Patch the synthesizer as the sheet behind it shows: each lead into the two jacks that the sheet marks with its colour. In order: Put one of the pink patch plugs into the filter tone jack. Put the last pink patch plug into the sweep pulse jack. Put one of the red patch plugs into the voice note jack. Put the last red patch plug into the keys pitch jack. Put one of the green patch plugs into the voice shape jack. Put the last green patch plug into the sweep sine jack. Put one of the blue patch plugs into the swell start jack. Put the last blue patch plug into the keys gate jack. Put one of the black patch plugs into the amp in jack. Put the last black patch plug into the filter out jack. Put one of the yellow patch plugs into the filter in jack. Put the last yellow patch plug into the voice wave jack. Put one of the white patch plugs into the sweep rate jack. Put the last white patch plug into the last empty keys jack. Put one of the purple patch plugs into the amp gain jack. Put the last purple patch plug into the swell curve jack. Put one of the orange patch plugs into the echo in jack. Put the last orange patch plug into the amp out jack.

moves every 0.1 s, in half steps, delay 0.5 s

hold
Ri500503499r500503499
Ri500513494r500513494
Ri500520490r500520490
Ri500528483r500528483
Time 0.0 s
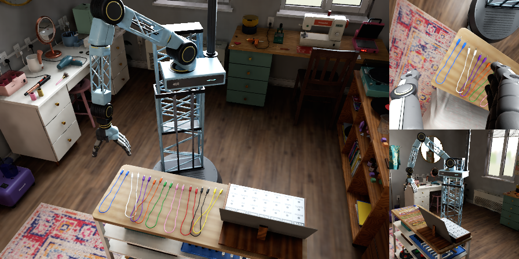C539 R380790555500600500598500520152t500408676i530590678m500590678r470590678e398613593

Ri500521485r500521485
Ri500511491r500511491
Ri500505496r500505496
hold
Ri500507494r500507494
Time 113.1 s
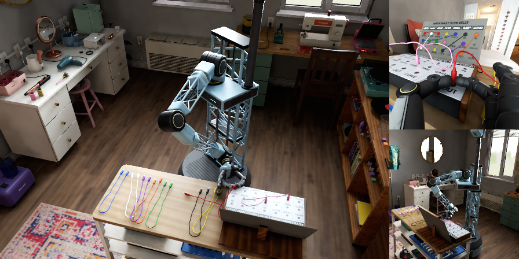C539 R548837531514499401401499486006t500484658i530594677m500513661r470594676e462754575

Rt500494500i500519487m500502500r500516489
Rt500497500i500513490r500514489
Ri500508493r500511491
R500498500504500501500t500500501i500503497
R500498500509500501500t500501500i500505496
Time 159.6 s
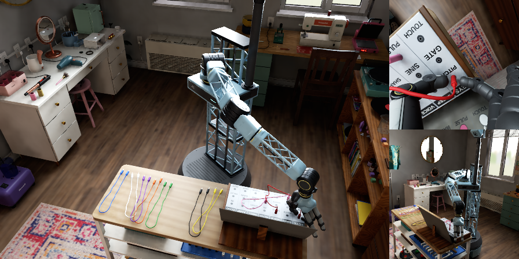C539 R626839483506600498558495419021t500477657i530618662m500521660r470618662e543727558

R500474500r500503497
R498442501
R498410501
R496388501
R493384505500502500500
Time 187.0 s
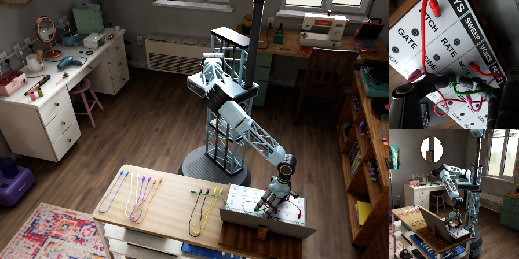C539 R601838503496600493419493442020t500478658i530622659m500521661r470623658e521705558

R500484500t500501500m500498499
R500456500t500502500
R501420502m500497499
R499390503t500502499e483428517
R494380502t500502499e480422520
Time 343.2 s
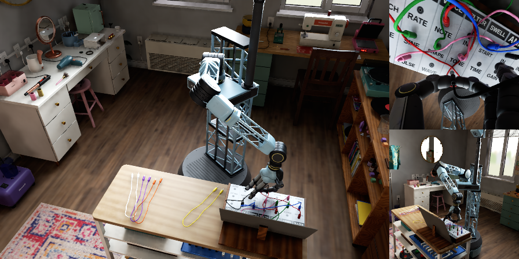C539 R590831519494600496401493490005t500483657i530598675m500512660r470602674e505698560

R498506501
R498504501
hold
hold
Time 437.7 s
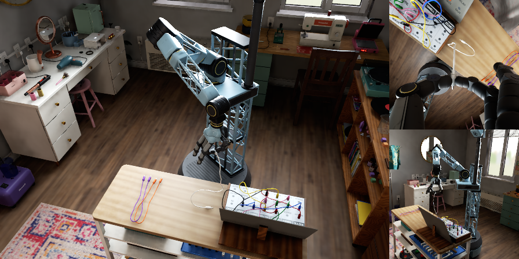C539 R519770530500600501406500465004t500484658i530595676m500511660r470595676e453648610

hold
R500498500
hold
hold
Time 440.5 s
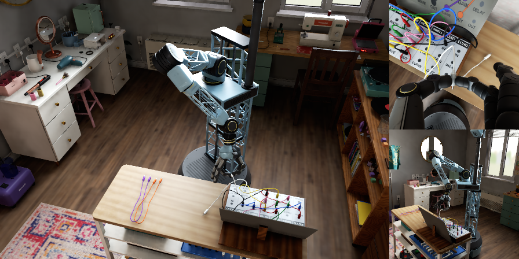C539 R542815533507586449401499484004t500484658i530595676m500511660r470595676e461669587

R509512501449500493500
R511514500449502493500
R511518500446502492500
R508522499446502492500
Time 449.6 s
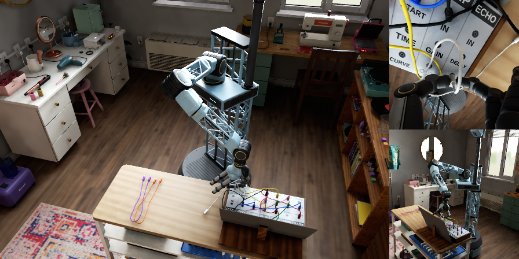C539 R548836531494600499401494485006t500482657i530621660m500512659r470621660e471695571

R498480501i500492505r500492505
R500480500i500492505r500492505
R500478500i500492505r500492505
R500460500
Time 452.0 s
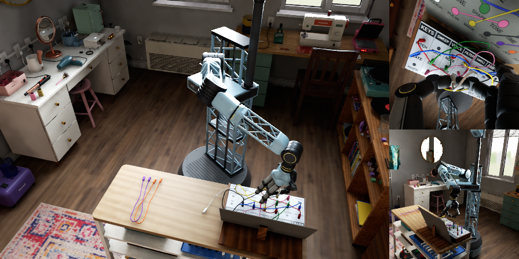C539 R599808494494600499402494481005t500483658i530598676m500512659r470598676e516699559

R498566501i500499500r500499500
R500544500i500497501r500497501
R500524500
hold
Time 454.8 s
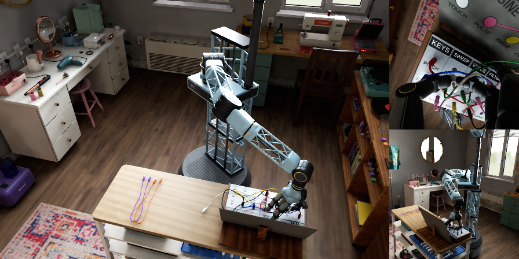C539 R612832488495600497402494480005t500483658i530595676m500512659r470595676e532719557

R499502498
R501506497
R502508499
R502510499
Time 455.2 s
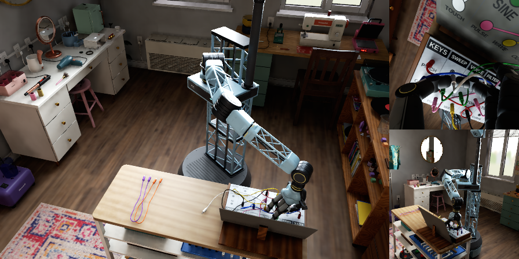C539 R611832487495600497402494480005t500483658i530595676m500512659r470595676e532719557

R501512497
R501512497498502501500
R500510500
R500506500
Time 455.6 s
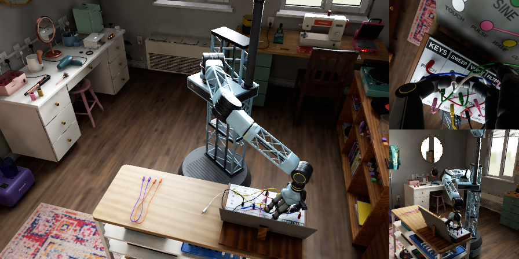C539 R611832487495600497402494480005t500483658i530595676m500512659r470595676e532719557

R500506500
hold
hold
R500502500
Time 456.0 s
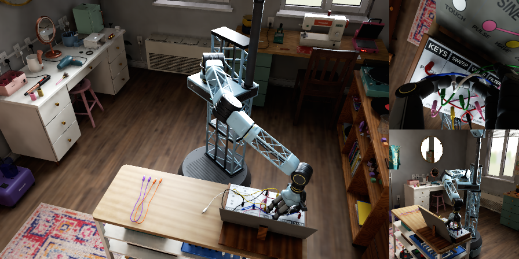C539 R611834486495600496402494480005t500483658i530595676m500512659r470595676e533721557

R500500500
R500492500
R500486500
R500486500
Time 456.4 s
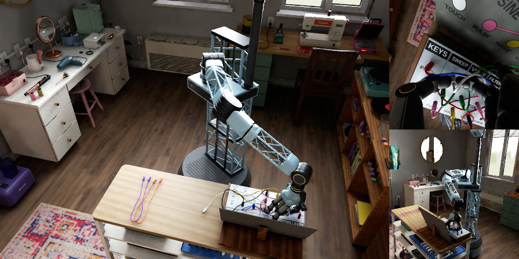C539 R611834487495600496402494480005t500483658i530595676m500512659r470594676e533720557

R502490499
hold
hold
hold
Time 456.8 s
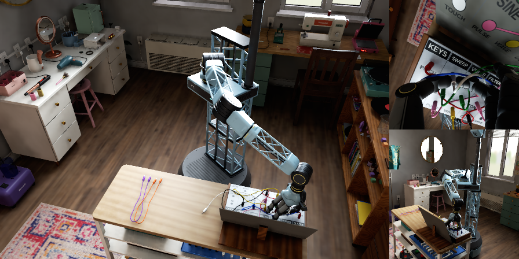C539 R611834487494600496402494480005t500483658i530595676m500512659r470594676e532720557

hold
R500502500502500499500
R500506500
R500510500
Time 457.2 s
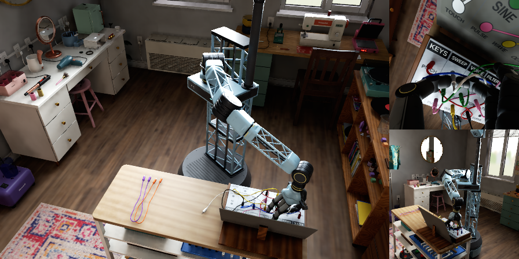C539 R611832486494600496402494481005t500483658i530595676m500512659r470594676e532719557

R500510500
R500512500
R500512500
R500510500
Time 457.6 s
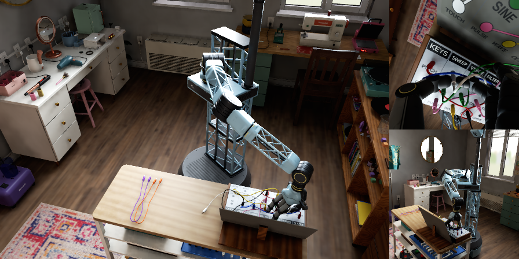C539 R611832487494600496402494480005t500483658i530595676m500512659r470594676e532719557

R500508500
hold
hold
R500504500
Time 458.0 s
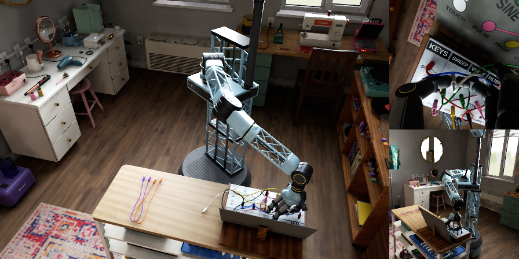C539 R611834487495600497402494480005t500483658i530595676m500512659r470594676e533720557

R500500500
R500492500
R500486500
R500488500
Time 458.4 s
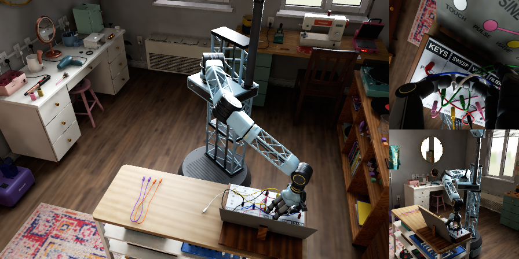C539 R611834487495600497402494480005t500483658i530595676m500512659r470594676e533721557

R500492500
hold
hold
hold
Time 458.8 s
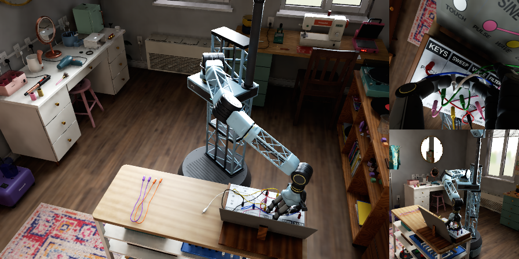C539 R611833487495600497402494480005t500483658i530595676m500512659r470594676e532720557

R500502500
R498504501502500499500
R498508501
R498510501
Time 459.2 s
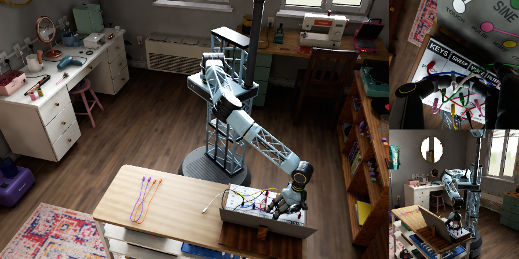C539 R611832487495600497402494480005t500483658i530595676m500512659r470594676e532719557

R500512500
R500510500
R500508500
R498506501
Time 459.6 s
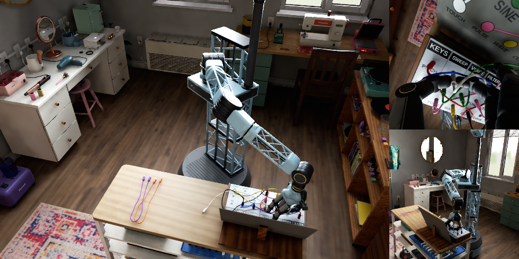C539 R611832487495600497402494480005t500483658i530595676m500512659r470594676e533720557

R498506501
hold
hold
hold
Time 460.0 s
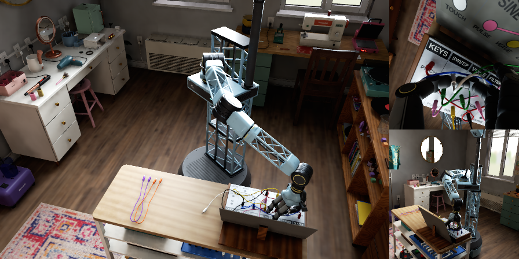C539 R611834487495600498402495480005t500483658i530595676m500512659r470594676e533721557

R500508500
R500514500
R500518500
R502518499
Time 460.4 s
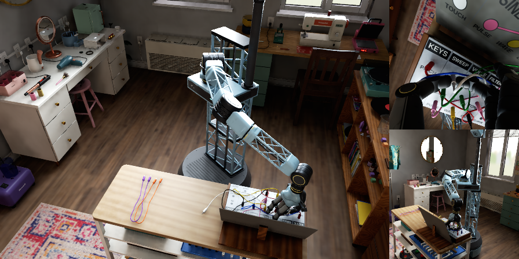C539 R611834487495600498402495480005t500483658i530595676m500512659r470594676e533721557

R502518499
R502520499
R502524499
R501528502
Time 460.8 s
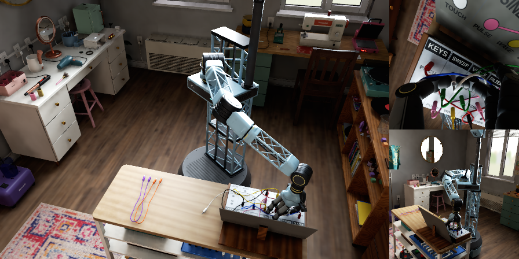C539 R611835487495600498402495480005t500483658i530595676m500512659r470594676e533722557

R500528500
R500524500
R500516500
R498508501
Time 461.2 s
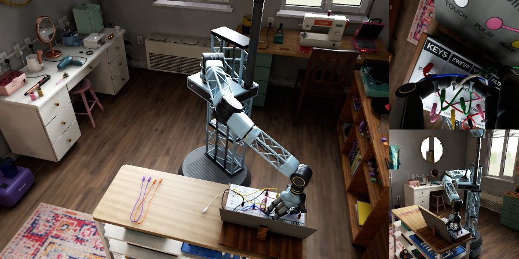C539 R611837487495600498402495480005t500484658i530595676m500512659r470594676e533723557

R498504501
R498502501t500520487m500469478
Rt500514491i500508496m500477485r500508497
Rt500503497i500517491m500494495r500516491
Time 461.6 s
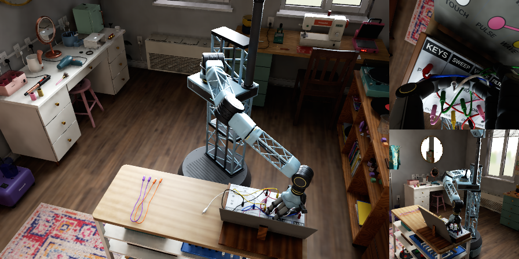C539 R611838487493600498402492480005t500484657i530595676m500513659r470595676e536724557

Rt500494500i500525485m500507500r500523487
Rt500493500i500517489m500508500r500524485
Rt500493500i500514489m500509501r500520485
Rm500507501r500513490
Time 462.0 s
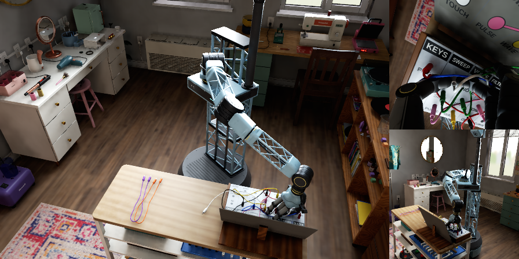C539 R611838487493600498402493480005t500484658i530595676m500512660r470594676e535724557

Rt500496500r500506495
Rt500497501
Rm500501501r500498502
Rt500503500i500499501m500498499
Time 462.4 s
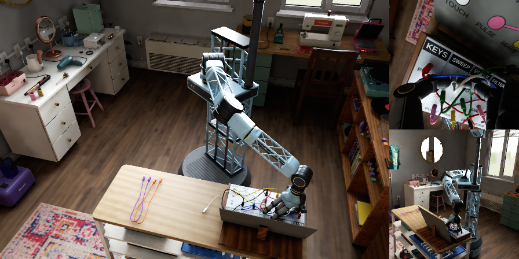C539 R611838487494600498402494480016t500479658i530618662m500518659r470617663e533724557

Rt500507498i500496504m500491496r500498501
Rt500511496i500493506m500485493r500494505
Rt500511495i500491507m500484492r500493506
R500500500t500507498i500491507m500492497r500492506
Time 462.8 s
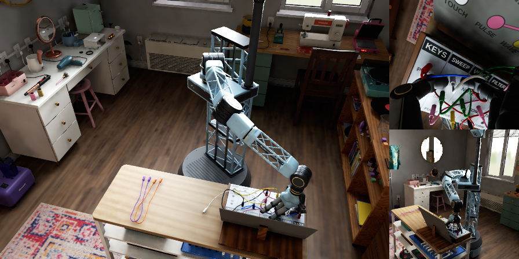C539 R611838487495600498402495480024t500476657i530625657m500523660r470624658e533724557

Rt500503499i500489507m500498500r500492506
Rt500500501i500492505m500503503r500492506
Rt500499501i500499501r500497502
Rt500497501i500510494m500504502r500504497
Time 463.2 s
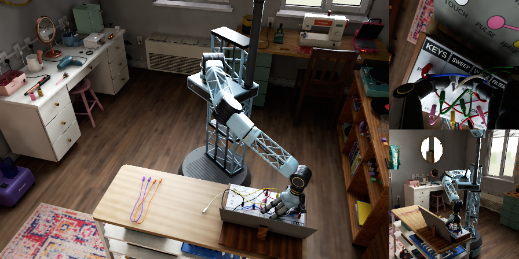C539 R611838487495600498402495480011t500481656i530621661m500516657r470621660e533724557

Rt500494501i500520486m500506501r500512491
Rt500493501i500514490m500506501
Rt500493501m500505501r500509492
Rt500494501i500506495m500504501
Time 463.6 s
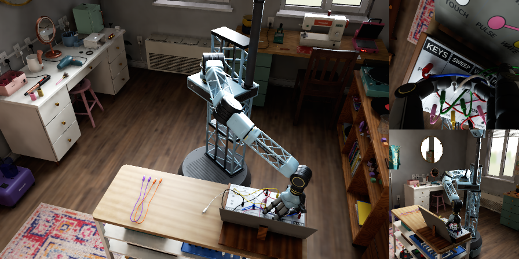C539 R611838487495600498402495480009t500483656i530601675m500516658r470611668e533723557

Ri500505495m500503501
Ri500505495
Ri500504496
Rt500498501i500503497m500501501
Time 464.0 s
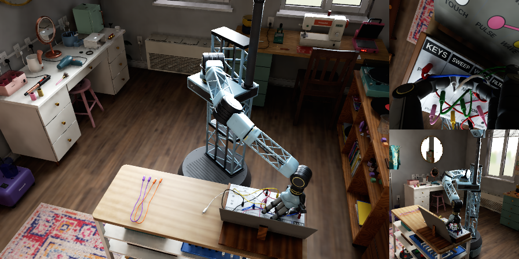C539 R611838487495600498402495480020t500478657i530618663m500521659r470621660e533724557

Ri500503497
Rt500499501m500500501
Ri500503497
R501494502i500503497m500499500
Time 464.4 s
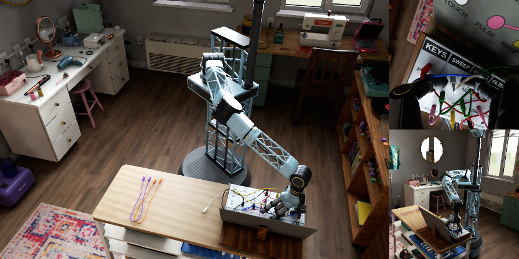C539 R611838487495600498402495480026t500474658i530620661m500524660r470624657e533724557

R499484503t500500501
R497462503t500501500m500499499
R496434506
R496406506i500506495
R495386504
R486386507t500501499
